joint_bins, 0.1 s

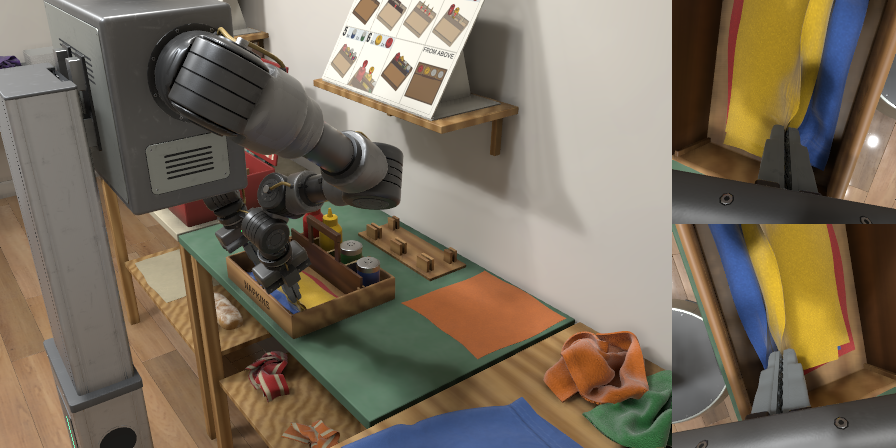R joints 55 -10 -119 89 -57 -55 92, 325 79 56, 34 17 -92, 94 0 35, 2. L joints 49 50 -117 115 -8 -52 -155, 334 262 51, 34 -12 -93, -94 -1 -34, 3. Torso joints 921. Base. Camera -251 -1052 842, 47 77 -44, 85 -53 -3

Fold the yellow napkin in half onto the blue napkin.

128 128 128 128 128 128 128 41 128 128 128 128 128 128 128 41 128 128 128 128
